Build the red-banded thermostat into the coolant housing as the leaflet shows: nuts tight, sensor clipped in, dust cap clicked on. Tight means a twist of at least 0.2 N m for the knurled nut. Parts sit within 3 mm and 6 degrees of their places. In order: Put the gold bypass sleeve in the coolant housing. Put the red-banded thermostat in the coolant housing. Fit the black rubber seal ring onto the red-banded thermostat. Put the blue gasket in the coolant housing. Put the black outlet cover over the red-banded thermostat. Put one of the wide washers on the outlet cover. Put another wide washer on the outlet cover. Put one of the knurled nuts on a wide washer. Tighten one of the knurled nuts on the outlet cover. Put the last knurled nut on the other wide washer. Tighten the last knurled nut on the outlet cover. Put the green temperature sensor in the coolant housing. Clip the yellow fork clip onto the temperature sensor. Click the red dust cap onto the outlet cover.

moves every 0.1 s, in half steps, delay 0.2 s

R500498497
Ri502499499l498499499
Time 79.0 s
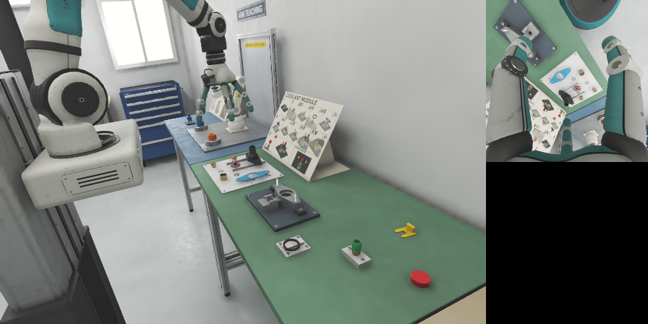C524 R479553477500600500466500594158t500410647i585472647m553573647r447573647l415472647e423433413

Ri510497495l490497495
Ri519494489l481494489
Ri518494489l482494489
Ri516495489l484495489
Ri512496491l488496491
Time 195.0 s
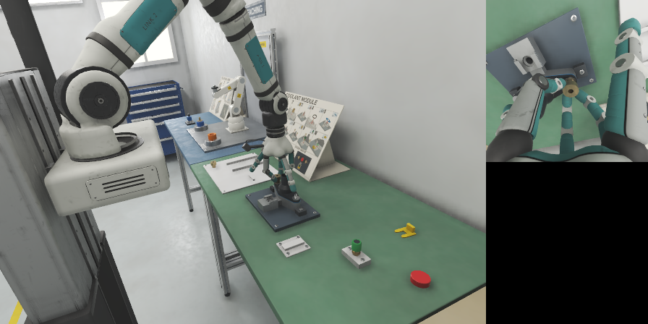C524 R519611464500600500581500558018t500483646i602467639m512518646r492511646l398467638e477461430

R496496499501508498500l507502504
R496496499501516498500
R494496500500518500500
R496496502500520500500t500520487r511484488l504501502
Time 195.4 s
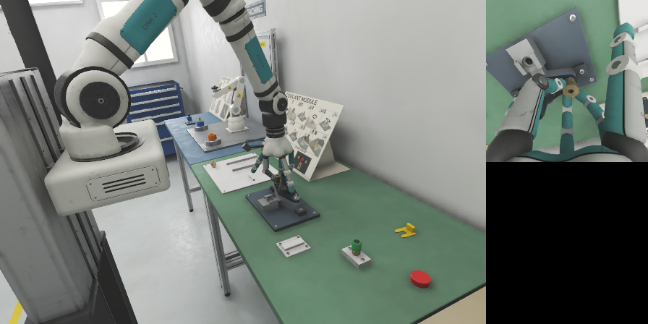C524 R519611464501600500584499554018t500484645i600467640m512518646r493511646l406469643e477461430

R495496503502520501500
R495496503502520501500
R495496503500520500500
R493496505500518500500m486483488r509482487l502501501
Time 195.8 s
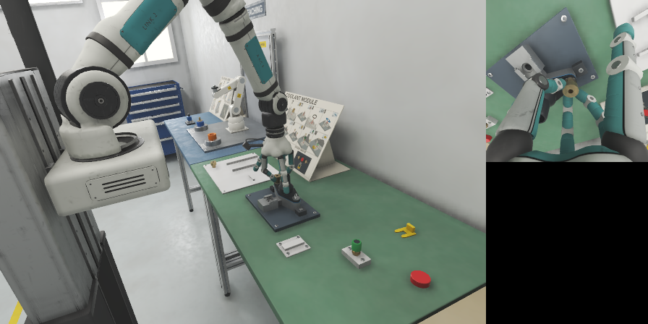C524 R518611464500600500591500541018t500484645i600467640m513517646r494512646l409470645e477461430

R495496506500518500500
R495496506500520500500
R495496506501520498500
R496496507503520500500m484484487r509480486
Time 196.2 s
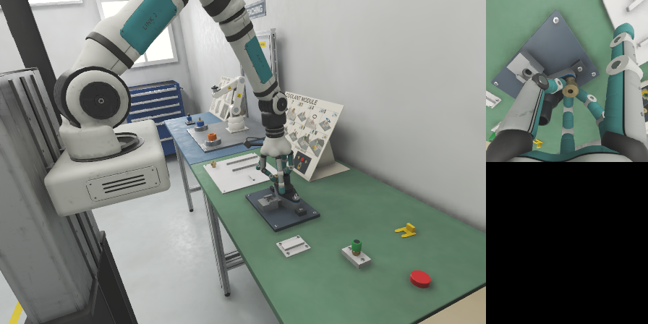C524 R518611464500600499596500529019t500484645i600467640m514517646r494513646l411471645e476461430

R495496509502520501500
R497496510500520500500
R497496510501520498500m484485487r508478485
R497496510501520498500
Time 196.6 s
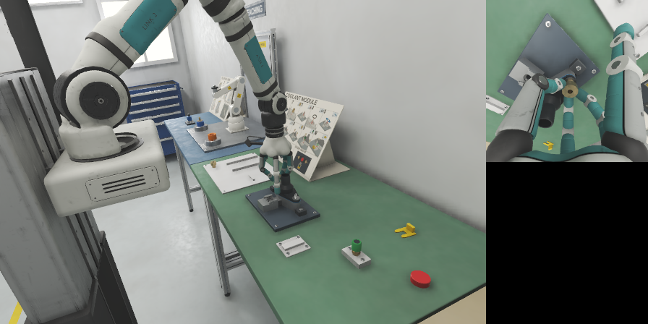C524 R518611464500600499599500516019t500484645i600467640m514517646r494514646l411471645e476461431

R498496512503514500500
hold
Rm484485488r509476485
hold
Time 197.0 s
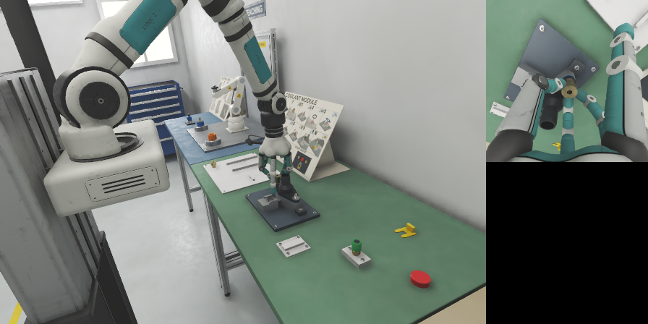C524 R518611465500600500600500507020t500483646i600467640m512517646r492515647l411471645e476461431

R499498504500502500500m487486489r512476483
R500498503500504500500m489487490
R503498503501508498500
R506498502503510500500
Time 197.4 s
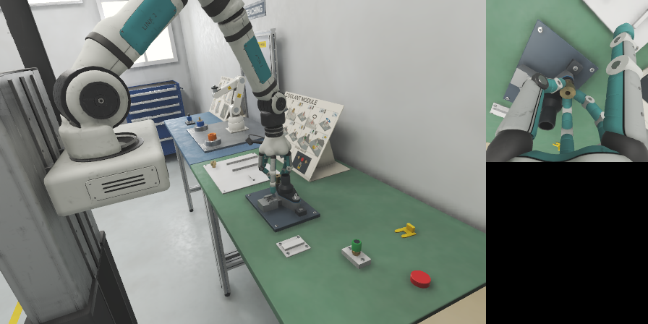C524 R518611465500600499600500506020t500483646i600467640m510517645r490514647l411471645e476461431

R506496502503512500500
R506496502501514498500
R506498502501516498500m488489491r510476484
R506498502501514498500
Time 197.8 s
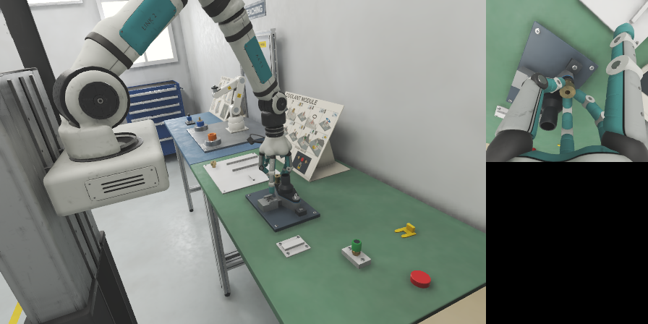C524 R518611465500600500600500498020t500481646i600467640m511515645r491514646l411471645e476462431

R506496502501510498500
R506496502501508498500
R504496501501508498500m488491492r509475484
R504496501501508498500
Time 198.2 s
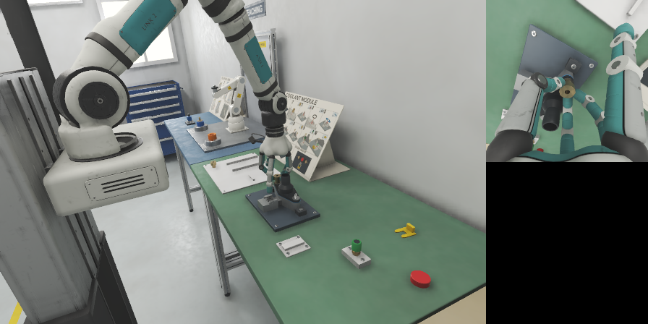C524 R518611465499600499600500491019t500481646i600467640m511515645r492513646l411471645e477462431

R504498501501508498500
R504498501501512498500
R504496501501516498500t500524485m489492493r508475483
R504496501501514498500
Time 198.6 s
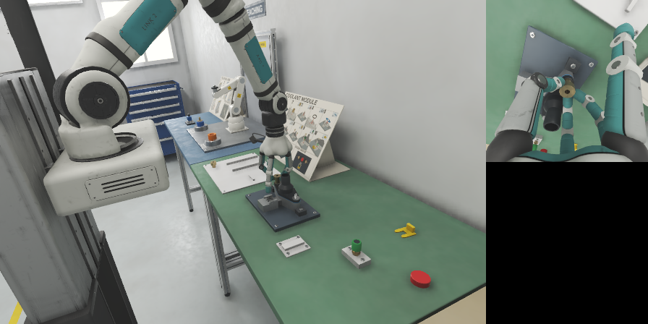C524 R518611465499600499599501486019t500480647i600467640m510515645r492513646l411471645e477462431

R505498504503510497500m494490494r509478485
R505498504501508498500
R506496502501508498500m496489495
R500498497501500498500
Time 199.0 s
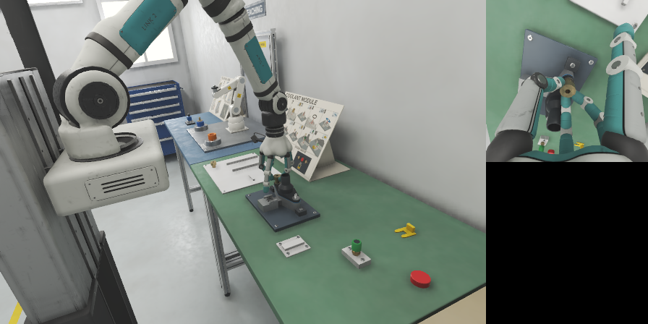C524 R518611465499600499598501480018t500480646i600467640m507516644r490510646l411471645e477462431

Rm496490495r508479486
R500498500501500498500t499524485m496489494r508478485
R500498500
Rt499525484m497489494
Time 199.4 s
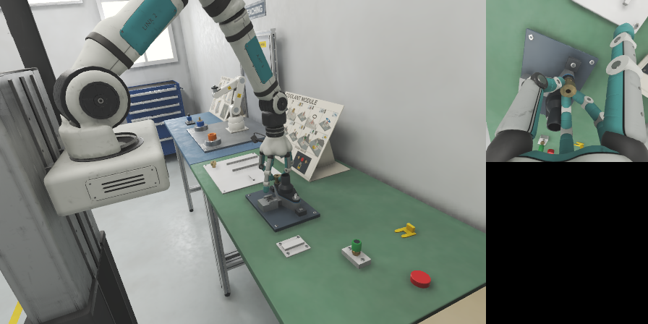C524 R518611464499600499598501481018t500481646i600467640m508516644r491510646l411471645e477462431

Rt499517491m498493497r507486491
R499498502504502498500t500504498m499498499r501496498
R497496503505502497500t500499500m500501500r499500500
hold
R499498504t500499500m501500500r500500499
Rm501500500
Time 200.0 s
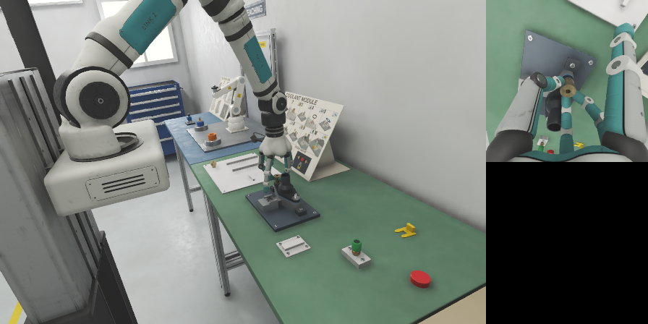C524 R518611465500600501598500481022t500479647i600467640m508518645r489513647l411471645e476461430

R499498502501492498500t500497500m503502500r500501499
R501498498501464498500t500495499i505498496m506504500r498506498l490497495
R501498496500438500500i509497493m506504501r498508499l487496492
R502498494500426500500t500499500i510497492m505502502r498508500l484495489
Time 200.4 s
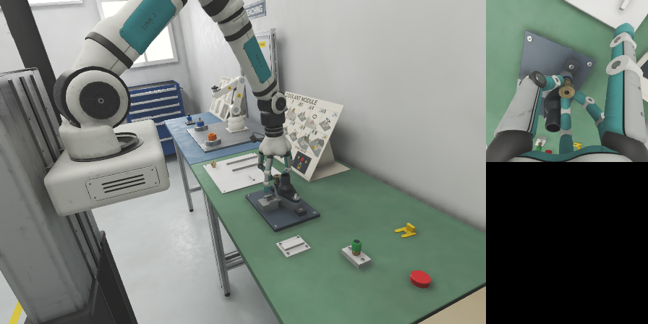C524 R518611466501600501600499492028t500476647i600467640m511520645r486515646l409470645e476461430

R502498494500424500500m502500501r499504501l486495489
R501498493498426499500i505499495r500500501
R500498494500434497500m500499500l494498495
R500498497501462498500i503499497r500499500l496499497
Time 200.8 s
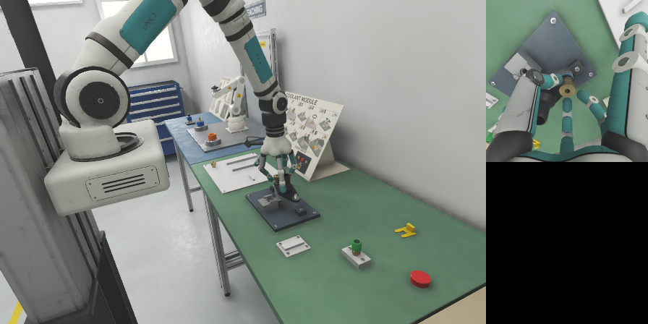C524 R519611465500600501589500546036t500475647i610464632m515522646r485522646l391465633e476461430

R500498497i502499498
hold
Ri504499496
Rt500503500m499499500r501498500
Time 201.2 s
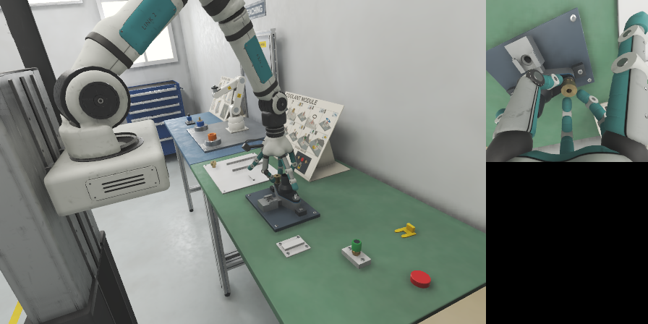C524 R519611465501600501580499560035t500475647i609465633m515521646r485520646l387463629e476461430

Rt500505500m498496500r503496500
Rt500505500
Rt500505500m497496500r503496500
Rm497496500r503496500
Rt500500499m499500500r503496500
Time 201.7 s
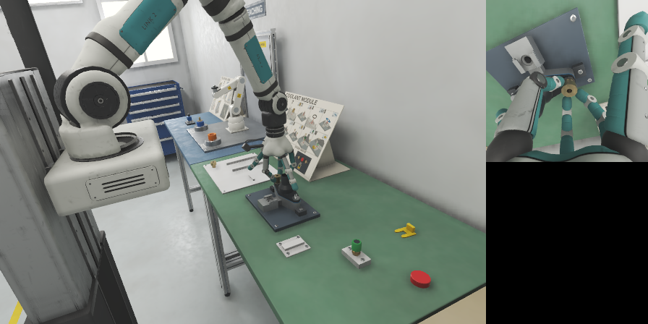C524 R519611465501600501580499560026t500480647i609465632m513518647r488517647l387463629e476461430

Rr503496500
Rt500500499m500500499r503496500
Rr503496500
Rt500502499i503499497m499498499r501498499
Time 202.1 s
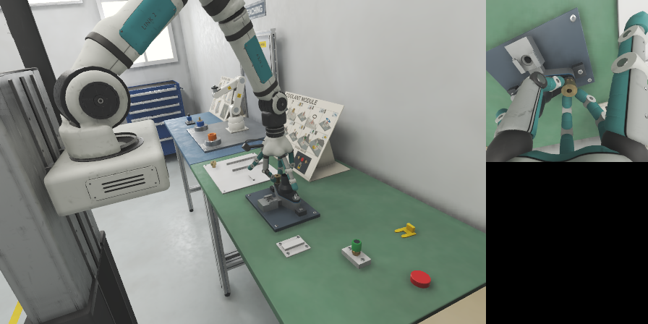C524 R519611465501600501580499560023t500479647i609465632m513518647r491512647l387463629e477461430

Rt500510495i501499499m494492496r505493495l502501502
Rt500518490i498500501m490487492r509488490l505502504
Rt500520488i495501504m489485490r511485488l507502506
Rt500516491i494502505m491487492r509488491l506502505
Rt500518490i496502503m490485491r510486490l506502505
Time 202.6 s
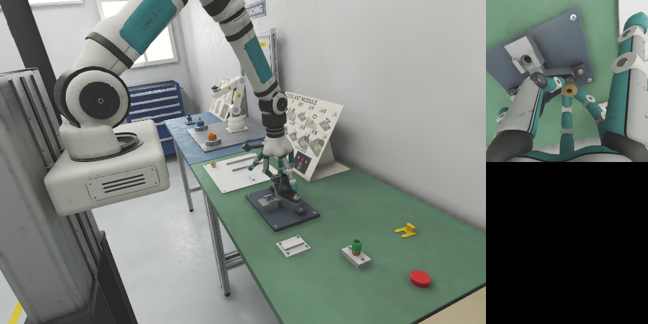C524 R519611464501600501580499560019t500481645i606466636m512516646r492511646l392465633e477461430

Rt500520488i497501502m489484489r511485488l506502505
Rt500521487m488483488r512484487l506502504
Ri496501502l505501503
R496496499499504502500i496501502
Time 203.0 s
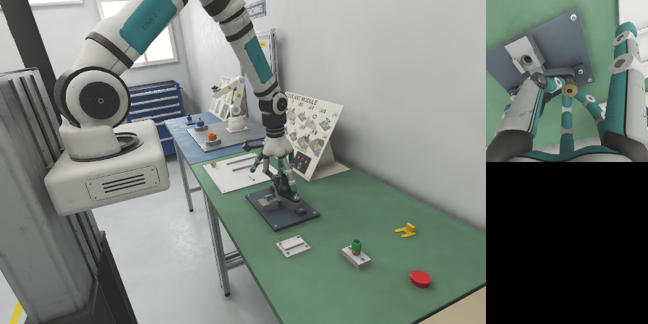C524 R519611464501600501580499560018t500482645i601467639m511516646r492511646l399467639e477461430

R496496502497508503500i496501503l504501503
R495496503499512502500i495502503m488482488l505502503
R496496505500518500500i497501502l503501502
R496496505500524500500i500500499m488483488l499500499
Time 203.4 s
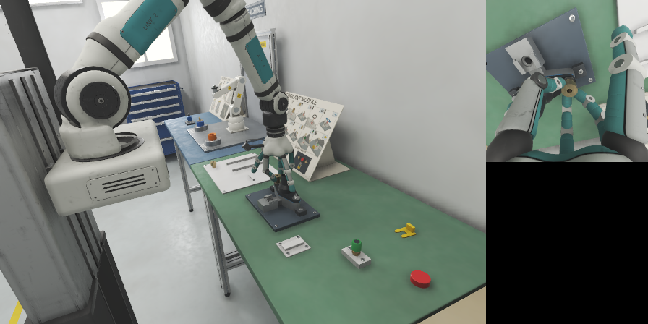C524 R519611464500600500583500556018t500482646i596469642m512516646r492511646l404468642e477461430

R498496506500524500500i500500499l500500499
R498496506500520500500i499500500m486484488
R496496507501516498500i496501502l503501501
R498496506501512498500i495502502m485484488r510483488l505502502
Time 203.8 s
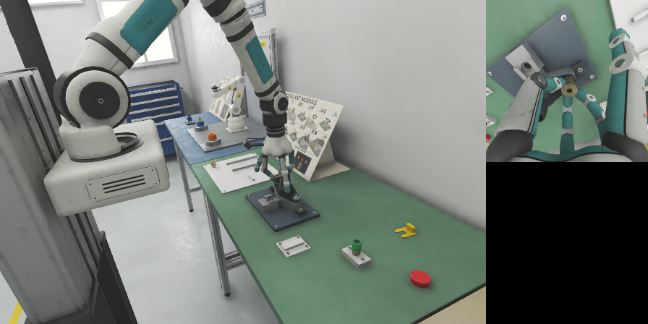C524 R519611464499600499590501543019t500481646i594469643m514515646r493511646l406469643e477462430

R499496504500512500500
R500498506500512500500
R500498506503514500500
R499496504503522500500
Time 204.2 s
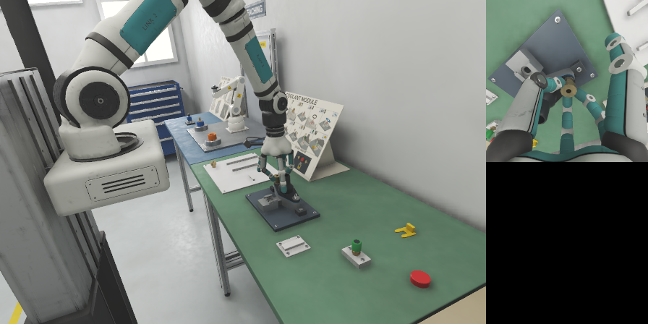C524 R518611465500600499594501535019t500481646i589471645m513515646r492512646l410471644e477462431

R500496503501528498500t500522486m485486488r511482486l501500501
R499498504500524500500
R500496506501516498500m486486489r508481487
R500496506501514498500
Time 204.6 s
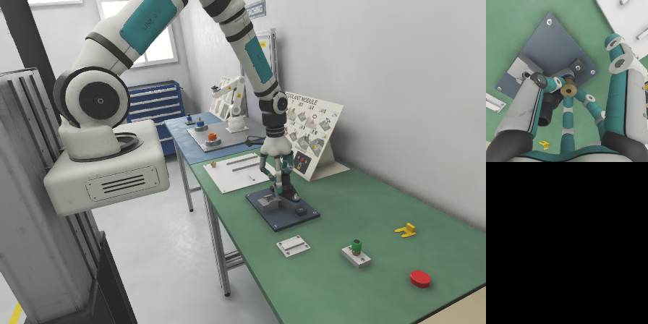C524 R518611464499600499598501520019t500481646i589471645m512515645r494513646l411471645e477462431

R500496506501512498500
R500496506501512498500r506479487
R500496506501514498500
R500496506503514500500
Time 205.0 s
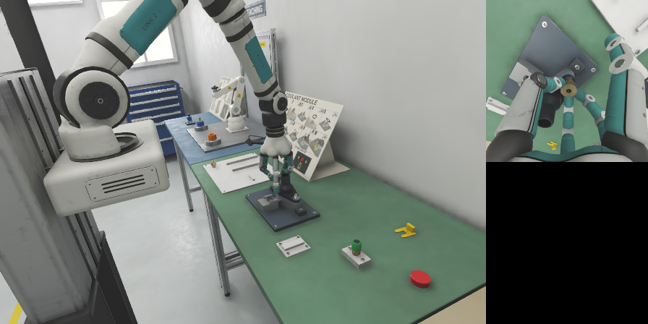C524 R518611464500600499599500512019t500481646i589471645m512515645r495513646l411471645e477462431

R500496506503512500500
R502496504501512498500t501522486r504478487
R502496504501514498500
R502496507501514498500
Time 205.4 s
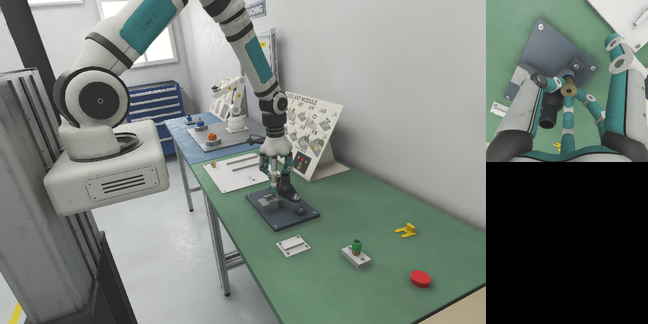C524 R518611464500600499600501505019t500481646i589471645m513514646r495512646l411471645e477462430

R502496507500512500500
Rt501522486m484487489
hold
hold
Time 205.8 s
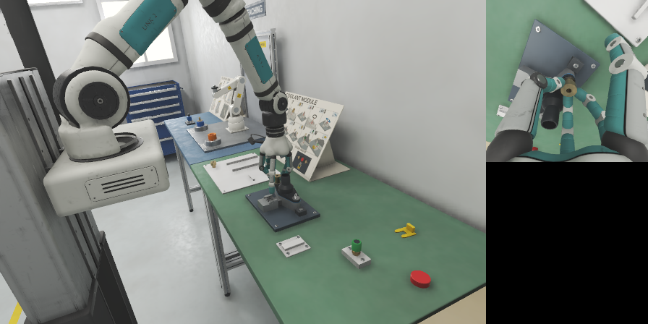C524 R518611464499600499600501499019t500481646i589471645m513514646r494512646l411471645e477462431

R499496504t501515491m489491493r505488492
R497496503t500504499m497498499r501497499
Rt500499500m500501500r499500500
R496498505r499500500
Rt500500499m501500499
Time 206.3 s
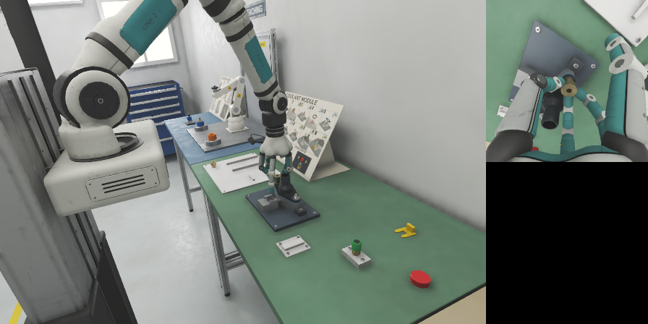C524 R518611464499600499600501498022t500479647i589471645m514515646r493514647l411471645e476461431

R496498499t500500499m501500500r501499499
R496498499t500496499i503499499m503503500r499501498l497499499
Rt500493500i511496494m503506500r495506498l488496494
Rt500494500i513496492m502506500r493508498l485495491
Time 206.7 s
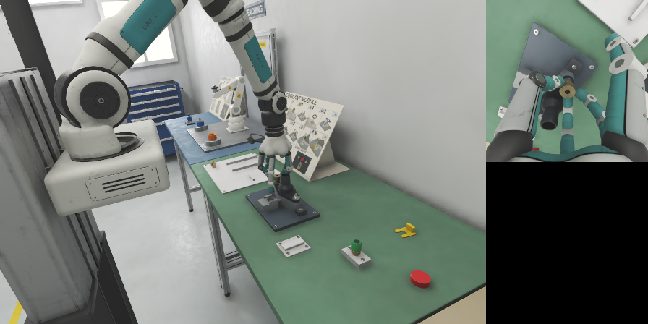C524 R518611465500600499600500498026t500478646i589471645m514516646r490516647l410471645e476461431

Rt500498501i513496492m501504501r493507499l485495489
Ri511496493m500501501r497503501l489496491
Ri508497494l491497493
R501498496i507497494m499500500r501499501l494498495
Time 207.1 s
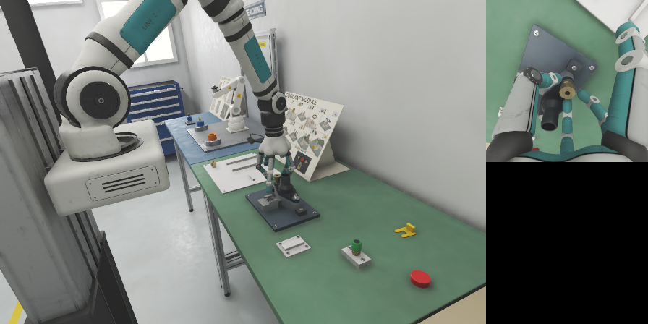C524 R518611465499600499600500498039t500473646i605466636m517522646r484523645l393465634e476461431

hold
Ri504499497
hold
hold
R496476502t500499500m501501500r499501500
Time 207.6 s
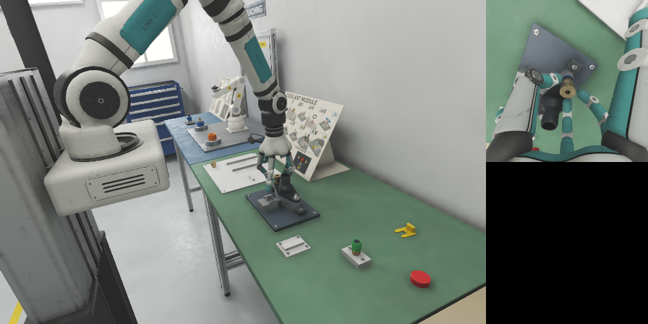C524 R518611465499600499600501497038t500473647i613463629m516522647r484522646l388463630e476461431

R488456511
R465460538501502498500t500499500
R439478569500504500500
R423494587500504500500
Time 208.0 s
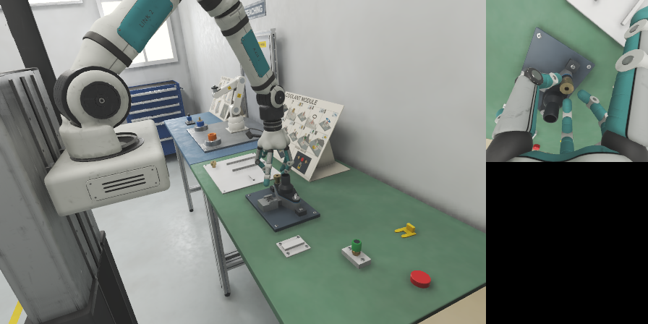C524 R515604469500600500600500497040t500472647i613463629m516523647r484523646l388463630e472457430

R420504592500504500500
R420512592502506501500
R418514590502506501500
R418512590502506501500
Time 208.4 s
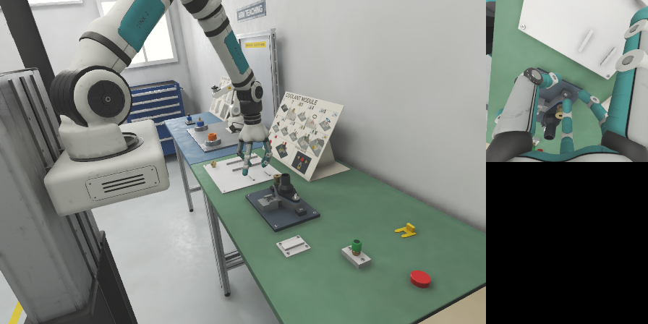C524 R497605489500600499600500493040t500472647i613463629m517523647r483523646l388463630e463459441

R420512592502508501500
R420512592503508500500
R420514592503506500500
R420514592502506501500
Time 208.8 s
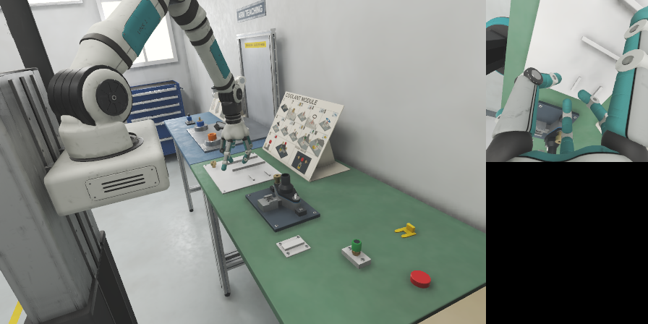C524 R480608509500600499599500487040t500472647i613463629m517523647r483523646l388463630e454465452

R421512590502506501500
R422512586502506501500
R428514578
R447516560502502501500
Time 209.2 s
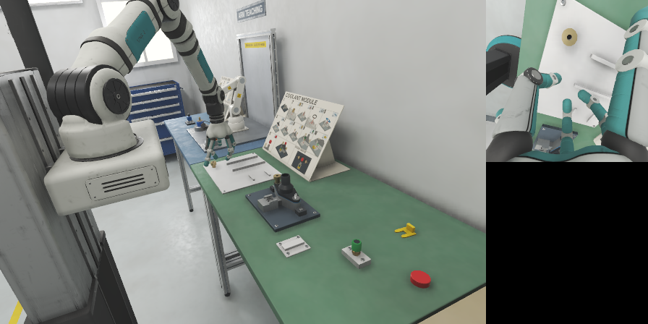C524 R462612529500600499599500483040t500472647i613463629m517523647r483523646l388463630e444474462

R465516538503502500500
R483508517
R495500503
R498498499500500500500
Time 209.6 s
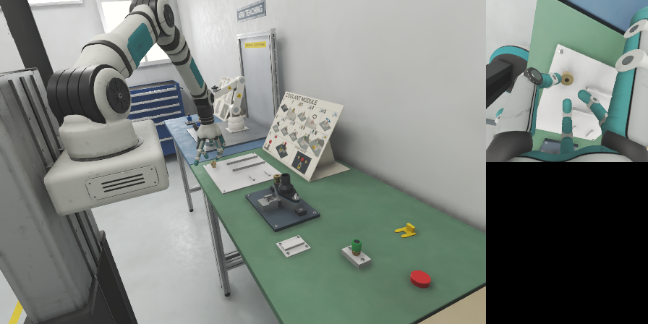C524 R454615539500600500598500482040t500472647i613463629m517523647r483523646l388463630e440481466

hold
hold
R498508496
R497518497
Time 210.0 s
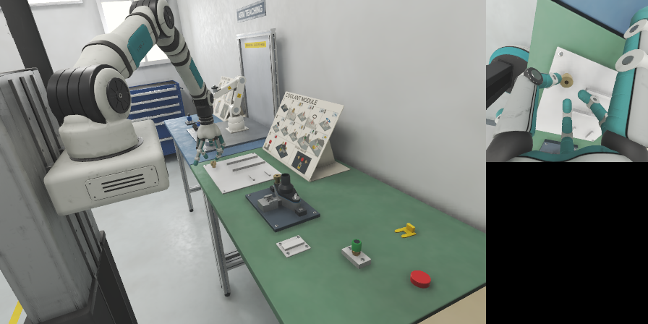C524 R454615539500600500598500482040t500472647i613463629m517523647r483523646l388463630e440481467

R497522497
R498522499
R500522497
R500516497
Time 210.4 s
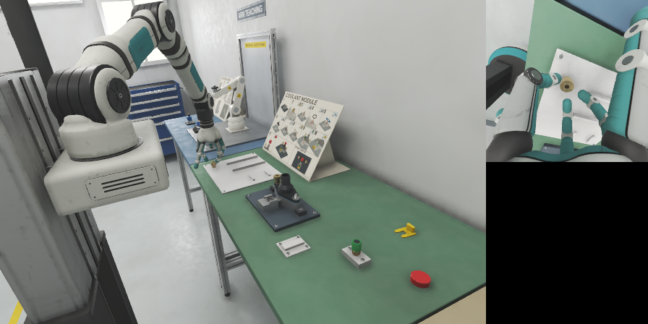C524 R454620539500600500598500482040t500472647i613463629m517523647r483523646l388463630e440485468

hold
hold
hold
hold
